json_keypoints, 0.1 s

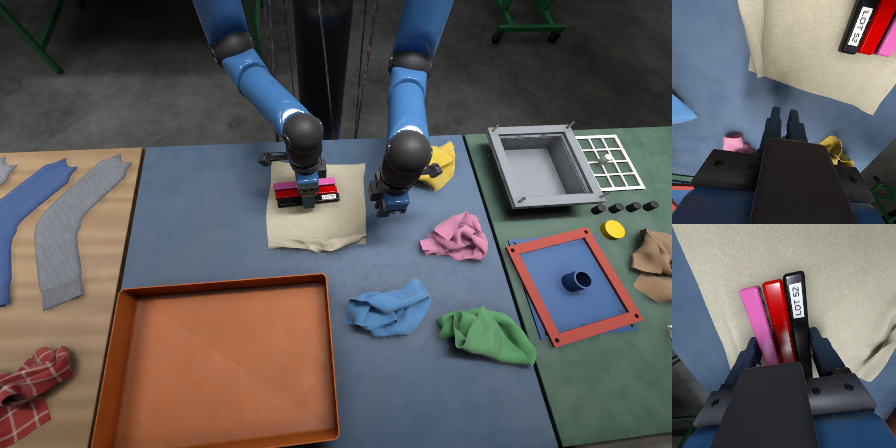R 359 -27 17, 0 0 -100, 99 15 0, 68. L 427 156 61, 0 0 -100, -99 -13 0, 13. Base. Camera 738 10 704, -39 5 -92, 0 100 6
{"right": {"points": [358.3, -26.7, 137.5, 315.1, -33.4, 17.4, 401.9, -19.8, 17.6]}, "left": {"points": [427.0, 156.0, 181.4, 410.7, 153.8, 61.5, 442.9, 158.2, 61.4]}, "base": [0.0, 0.0, 0.000]}

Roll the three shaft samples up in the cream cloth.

{"right": {"points": [358.1, -26.8, 137.4, 321.5, -32.4, 17.3, 395.4, -20.8, 17.6]}}
